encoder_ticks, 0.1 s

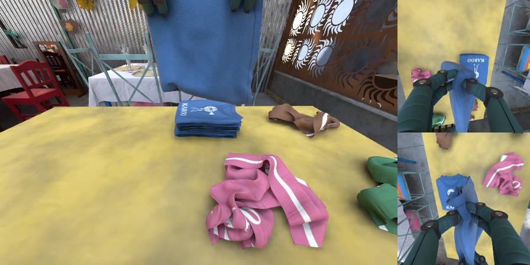R joints 118 48 -88 87 -73 83 62, 508 -71 1114, 17 2 -98, -98 -1 -17, 2, tips 0 -7 145, 12 10 147, -12 14 145. L joints 102 43 -64 87 -88 99 66, 507 70 1108, 17 0 -99, 99 0 17, 0, tips 0 0 143, 12 -17 146, -12 -18 145. Torso joints 484. Base. Head 0 35. Camera 196 -1 1057, 82 0 -57, 0 -100 0
3388,2591,1050,3041,1216,2989,2759,2,0,-7,145,12,10,147,-12,14,145,3213,2541,1317,3038,1042,3173,2797,0,0,0,143,12,-17,146,-12,-18,145,484,0,0,2048,2048,2445

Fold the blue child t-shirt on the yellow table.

3388,2591,1050,3042,1216,2989,2760,0,0,17,131,12,-10,137,-12,-1,139,3212,2542,1317,3039,1042,3173,2797,0,0,-18,131,12,1,138,-12,-4,139,484,-1,-18,2049,2048,2445
